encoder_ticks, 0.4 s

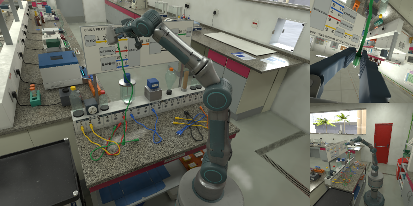R joints -50 4 54 -28 59 25, 476 378 712, 84 39 -37, -42 91 -1, 15. Torso joints 97. Base. Camera -462 527 962, 78 -30 -55, -34 -94 4
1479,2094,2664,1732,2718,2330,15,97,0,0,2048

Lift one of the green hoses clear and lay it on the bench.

1479,2094,2664,1732,2719,2330,0,97,0,0,2048
